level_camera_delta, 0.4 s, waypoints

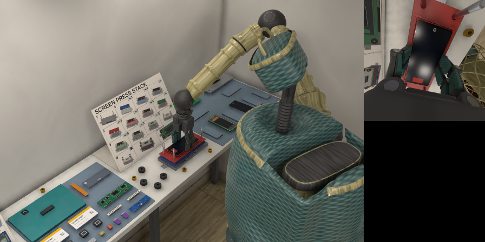R 17 1248 1533, 0 100 1, 76 0 -65, 65. Base. Camera 1306, 1 59 81, 100 -1 0

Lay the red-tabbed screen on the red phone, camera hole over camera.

R500500500500500500515 B500500500
